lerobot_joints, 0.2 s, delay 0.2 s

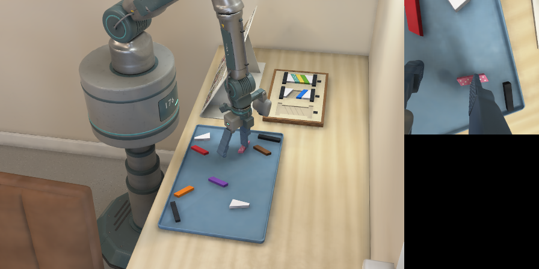R joints 8 50 123 24 8 -3, 459 -43 808, 2 5 -100, 48 88 6, 85. Torso joints 263. Base. Camera 958 -1368 1992, -35 70 -63, 91 41 -5
{"j1.pos": 7.6, "j2.pos": 49.6, "j3.pos": 122.5, "j4.pos": 24.2, "j5.pos": 7.7, "j6.pos": -3.0, "grip.pos": 95, "t1.pos": 263.0, "forward.pos": 0.0, "left.pos": 0.0, "turn_left.pos": 0.0}

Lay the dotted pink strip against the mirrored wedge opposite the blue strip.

{"j1.pos": 10.3, "j2.pos": 50.4, "j3.pos": 120.3, "j4.pos": 19.3, "j5.pos": 8.9, "j6.pos": -0.6, "grip.pos": 95, "t1.pos": 262.8, "forward.pos": 0.0, "left.pos": 0.1, "turn_left.pos": 0.0}
